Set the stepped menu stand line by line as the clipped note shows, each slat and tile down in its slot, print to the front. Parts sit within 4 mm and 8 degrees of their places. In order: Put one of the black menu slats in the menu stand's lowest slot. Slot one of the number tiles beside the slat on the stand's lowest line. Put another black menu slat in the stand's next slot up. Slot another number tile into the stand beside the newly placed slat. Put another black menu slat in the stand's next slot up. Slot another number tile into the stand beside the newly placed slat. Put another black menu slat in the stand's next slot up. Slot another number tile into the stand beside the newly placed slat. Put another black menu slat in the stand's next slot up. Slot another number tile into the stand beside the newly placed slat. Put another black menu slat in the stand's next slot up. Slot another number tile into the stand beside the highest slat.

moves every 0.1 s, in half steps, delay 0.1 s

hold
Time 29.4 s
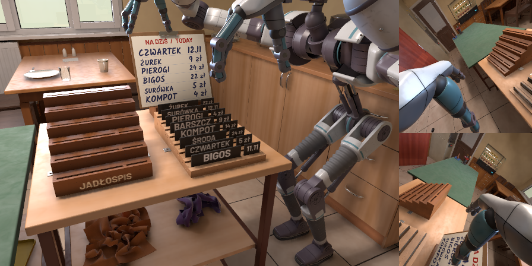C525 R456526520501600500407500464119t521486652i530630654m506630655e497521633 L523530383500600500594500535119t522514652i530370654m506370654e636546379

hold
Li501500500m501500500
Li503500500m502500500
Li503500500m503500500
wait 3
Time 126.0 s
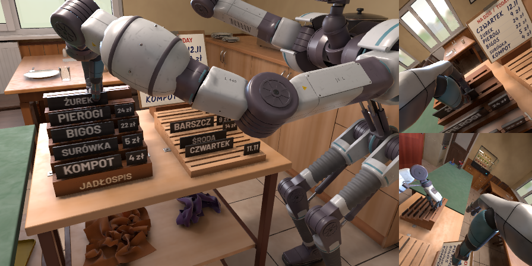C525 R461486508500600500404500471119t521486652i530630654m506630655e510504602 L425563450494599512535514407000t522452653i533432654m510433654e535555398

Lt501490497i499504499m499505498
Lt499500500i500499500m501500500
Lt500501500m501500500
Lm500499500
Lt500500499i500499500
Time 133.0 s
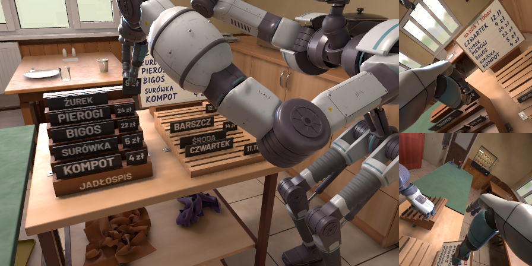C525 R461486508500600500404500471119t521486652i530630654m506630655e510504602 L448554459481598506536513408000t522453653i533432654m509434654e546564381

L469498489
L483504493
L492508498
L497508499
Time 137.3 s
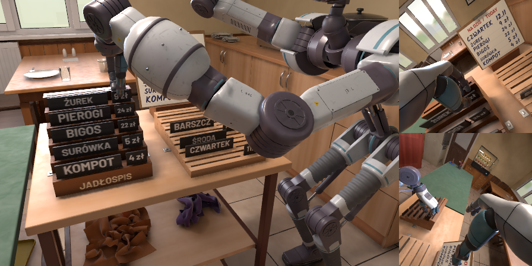C525 R461486508500600500404500471119t521486652i530630654m506630655e510504602 L441560457494599511535513407015t522460653i534425654m509424654e540562389

L578476488m500501500e536512449
L594508486502498499500e552534436
L599534486
L597546487
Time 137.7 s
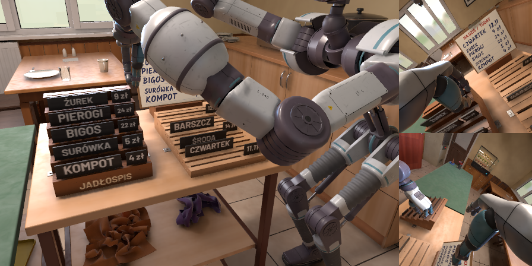C525 R461486508500600499404500471119t521486652i530630654m506630655e510504602 L456555455494599511535512407015t522460653i534425654m509424654e548565379

L595550487503500496500
L597550487504498498500
L597548487504498498500
L597548487e579540449
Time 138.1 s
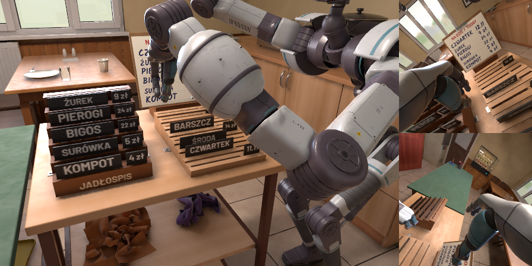C525 R461486508501600499404500471119t521486652i530630654m506630655e510504602 L476565452493599512537514408015t522460653i534425654m509424654e563577367

L597548487503500496500
L597550487504498498500
L593550487
L588550487
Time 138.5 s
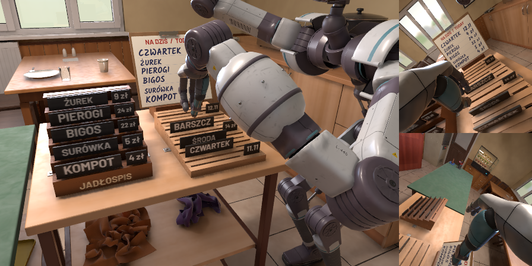C525 R461486508500600499404500471119t521486652i530630654m506630655e510504602 L497575449493599513538515409015t522460653i534425654m509424654e581586356

L578548490503500496500
L566546492
L549542494
L534540495
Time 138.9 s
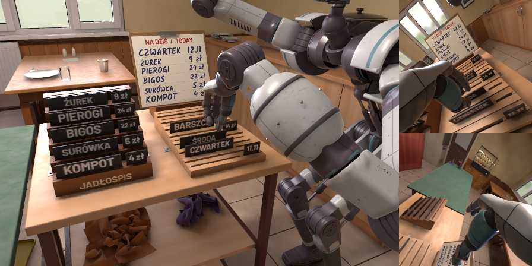C525 R461486508500600499404500471119t521486652i530630654m506630655e510504602 L514585446493599514539516409015t522460653i534425654m509424654e598591349

L520534496
L508526498
L502518499
L500512500
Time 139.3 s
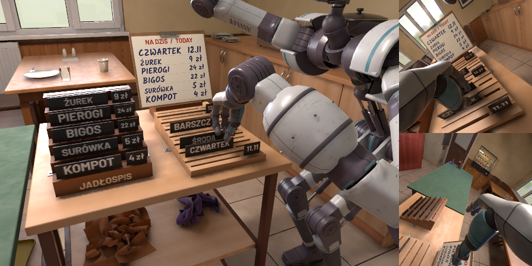C525 R461486508500600499404500471119t521486652i530630654m506630655e510504602 L519593445494599514539516409015t522460653i534425654m509424654e606594347

hold
L500502500
hold
hold
L499508498t500499500i500502500m500502500
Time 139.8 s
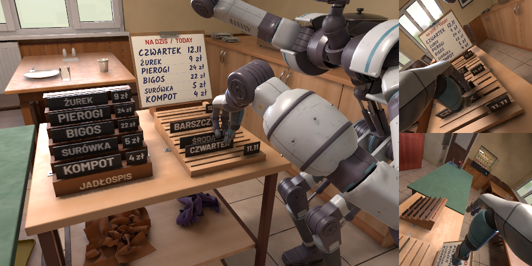C525 R461486508500600500404500471119t521486652i530630654m506630655e510504602 L519594445494599514539516409015t522460653i534425654m509424654e606594347

L499516498t500496500i500505500m500505500
L499516498
L500508500t500496500i500505500m500505500
Lt500497500i500505500m500505500
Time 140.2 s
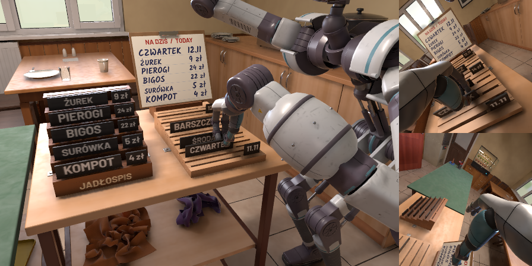C525 R461486508500600500404500471119t521486652i530630654m506630655e510504602 L519597445494599515539516409007t522456653i534429655m509429654e607595348

Lt500497500i500505500m500505500
Lt499500500i499501500m499500500
Lt501491497i498503498m499503498
Lt502482494i498507497m499507496
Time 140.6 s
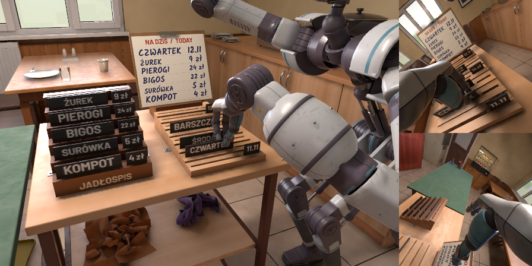C525 R461486508500600500404500471119t521486652i530630654m506630655e510504602 L519597445494599514539516409003t521456653i534432655m509432655e607595348

Lt503478492i498510496m499510495
L500498500
L500492500498500501500t502479492i498511496m499511495
L500476500497500504500
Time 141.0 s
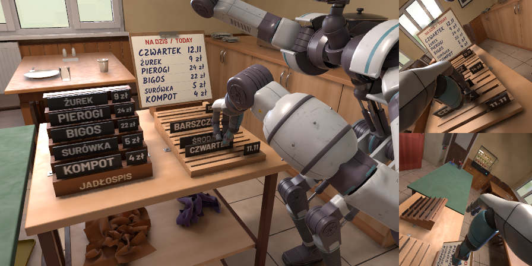C525 R461486508500600500404500471119t521486652i530630654m506630655e510504602 L519596445494599514539515409000t522453653i533433654m509433654e607595348

L498458501498500505500
L492432502m499510495e469468496
L484412504
L467404506
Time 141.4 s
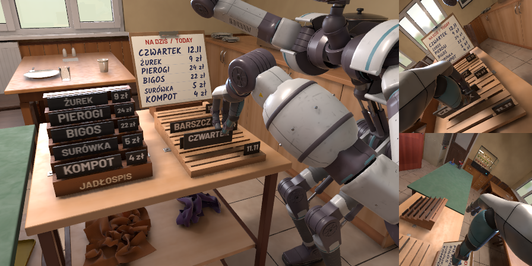C525 R461486508500600500404500471119t521486652i530630654m506630655e510504602 L518585445492599513538515409000t522453653i534433654m509433654e603591347

L446410509498500501500
L427424512497500504500
L414438514
L406452514497500504500
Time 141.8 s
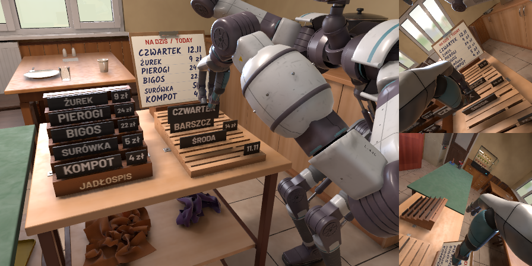C525 R461486508500600500404500471119t521486652i530630654m506630655e510504602 L505568447491599512538515409000t522453653i534433654m508433654e586583352

L399460515497500506500
L398466516
L398468516497498506500
L398468514497498506500e435460544
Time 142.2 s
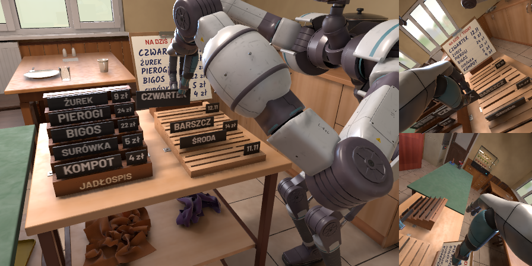C525 R461486508500600500404500471119t521486652i530630654m506630655e510504602 L481558451488599511538514408000t522453653i534433654m508433654e564574364

L398468514497500506500e437456547
L397468515497500506500e439456551
L398470516495498507500
L397468515496498509500
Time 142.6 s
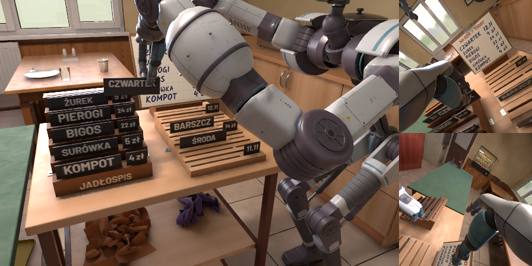C525 R461486508500600500404500471119t521486652i530630654m506630655e510504602 L459551455486599508537513408000t522453653i534433654m508433654e550564376

L398468514
L400470513497500506500
L405474513
L414480512498498505500
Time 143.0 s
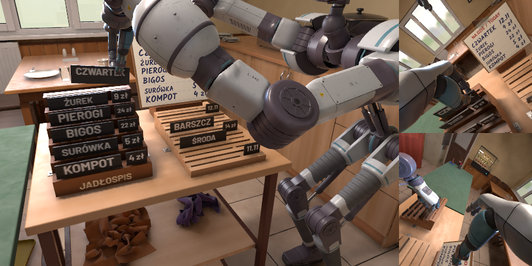C525 R461486508500600500404500471119t521486652i530630654m506630655e510504602 L437544458483598507536513408000t522453653i534433654m508433654e538553390

L423488509
L438500506
L453512505
L471520502
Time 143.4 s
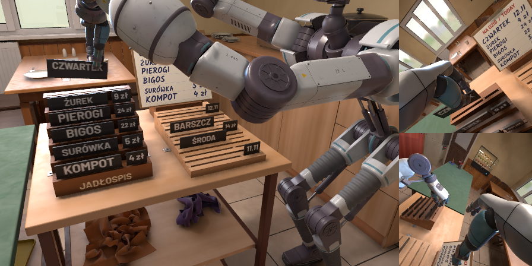C525 R461486508500600500404500471119t521486652i530630654m506630655e510504602 L425543460483598507537513408000t522453653i534433654m508433654e533547400

L487522500e501502497
L496518497e504506491
L501510497
hold
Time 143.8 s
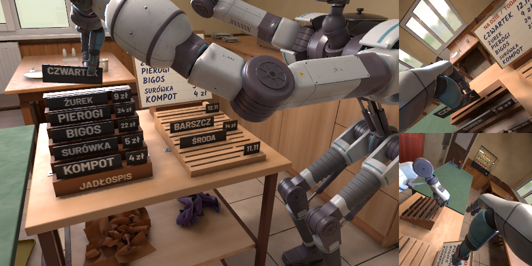C525 R461486508500600500404500471119t521486652i530630654m506630655e510504602 L422547460482598506537513408000t522453653i534433654m508433654e532547401

L500504500
hold
hold
hold
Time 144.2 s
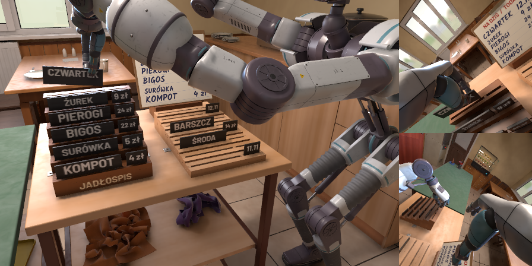C525 R461486508500600500404500471119t521486652i530630654m506630655e510504602 L422548460481598507537513408000t522453653i534433654m508433654e533548401

hold
L501504502499500498500
L501508502
L501510502498500496500
L500512500
L499510503
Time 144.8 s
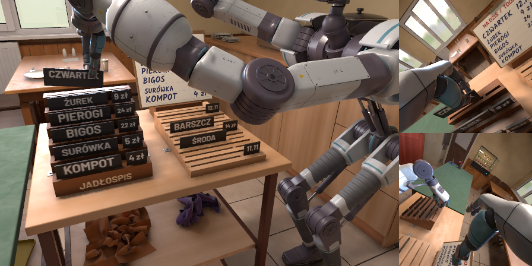C525 R461486508500600500404500471119t521486652i530630654m506630655e510504602 L422549460483598506537512408000t522453653i534433654m508433654e532548401

L499510503
L500510504502502499500
L501512502503500496500
L500512500503500494500
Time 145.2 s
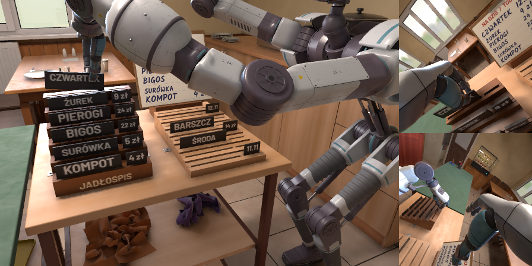C525 R461486508500600500404500471119t521486652i530630654m506630655e510504602 L422551461484598506537512408000t522453653i534433654m508433654e532549402

L499510498502500492500
L496510497503500489500t501479492
L495510496503500489500
L495510498504500491500
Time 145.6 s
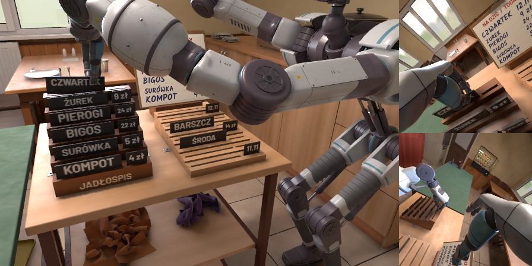C525 R461486508500600500404500471119t521486652i530630654m506630655e510504602 L422554460490599508538512408000t521453653i534433654m508433654e531549404

L495508498503500494500
hold
L500500500
hold
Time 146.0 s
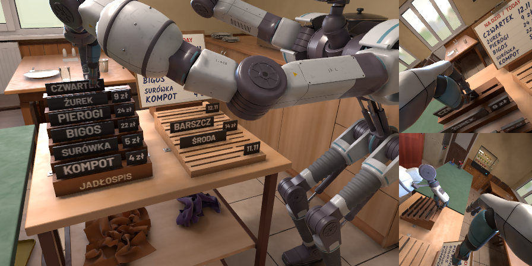C525 R461486508500600500404500471119t521486652i530630654m506630655e510504602 L421556460495599511538512408000t521453653i534433654m508433654e530548407

hold
Lt501486495i498507497m500507497
Lt500497499i500502499m500502499
Lt500501500i500499500m500499500
hold
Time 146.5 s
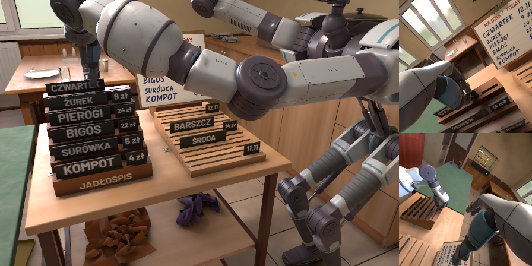C525 R461486508500600500404500471119t521486652i530630654m506630655e510504602 L421556460495599511538512408000t521454653i534433654m509433654e530548407

Li500499500m500499500
Lt500501500i500499500m500499500
Lt500503500i500496500m500496500
Lt500506500i500492500m500493500
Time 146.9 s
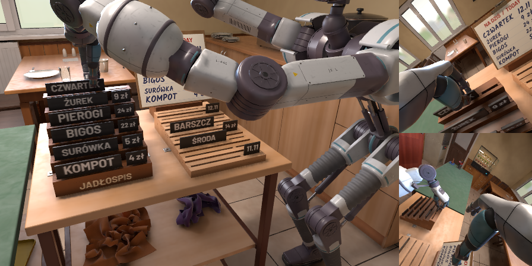C525 R461486508500600500404500471119t521486652i530630654m506630655e510504602 L421556460495599511538512408004t521456653i534431655m509431655e530548407

Li500494500
Lt500502500m500497500
L500496500
L500480500
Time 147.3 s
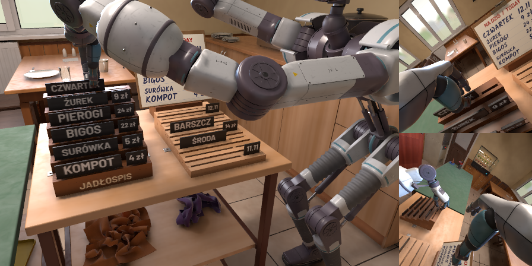C525 R461486508500600500404500471119t521486652i530630654m506630655e510504602 L421555460495599511538512408015t521460653i534424655m509424655e530548407

L506462503
L529450516
L554456528
L574486537e522536452
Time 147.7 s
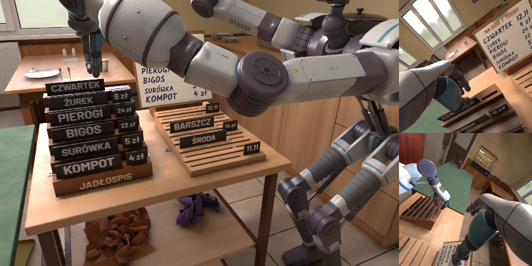C525 R461486508501600499404500471119t521486652i530630654m506630655e510504602 L425547463494599511538512408015t521460653i534424655m509424655e530546406

L585516541e529554444
L589534543
L589540543504500498500
L587542544
